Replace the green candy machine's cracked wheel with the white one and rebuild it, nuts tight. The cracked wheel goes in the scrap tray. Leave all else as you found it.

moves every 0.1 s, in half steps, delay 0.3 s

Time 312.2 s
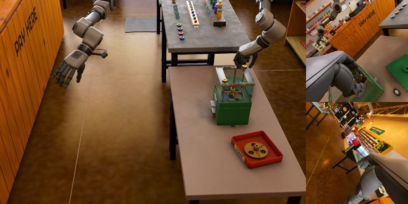C534 R408717601465590476466463413096t515488623i526605624m505606625r484606622l460602603e438669716 L604725649500600501598500479033t514478624i523430626m505429625r489459560l473462555e626653717

Lm500501500
hold
L500496500
L500484502
L501472504500498500500
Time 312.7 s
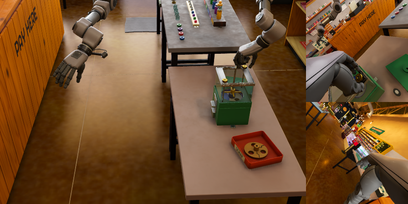C534 R408717601465590476466463413096t515488623i526605624m505606625r484606622l460602603e438669716 L604725649500600501598500479033t515477624i523429625m505429625r489460566l473462559e626653717

L503462509498492500500
L503468519500480500500t500503500i500497500m500497500
L506494541500460500500t500507500i501493500m500493500
L509520560500440502500t500509500i501490500m500490500
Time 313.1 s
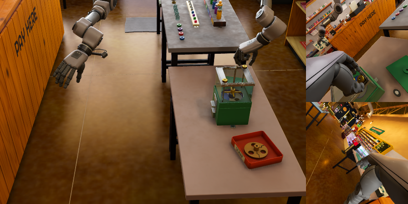C534 R408717601465590476466463413096t515488623i526605624m505606625r484606622l460602603e438669716 L604720650500600501598500480033t515477624i523429625m505429625r489460566l473462559e629650718

L510534566500426502500t500507500
L510536554500426502500
L506532539498438500500
L505526531498450500500
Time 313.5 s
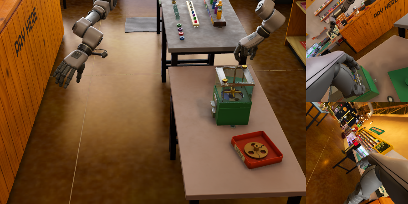C534 R408717601465590476466463413096t515488623i526605624m505606625r484606622l460602603e438669716 L606720660501600501599499515049t515485624i523421626m505421625r489460566l473462559e643630725

L504524529498454502500
L504522527500454502500
L502522525500454500500
L503522523498454498500
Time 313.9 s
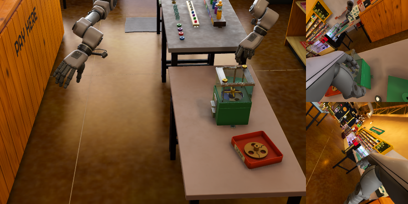C534 R408717601465590476466463413096t515488623i526605624m505606625r484606622l460602603e438669716 L607727668500600501582500557053t515487624i524419625m505419625r489460566l473462559e648617728

L504524525498452498500
L506530527498442500500
L505536531500430500500
L505540535500424500500
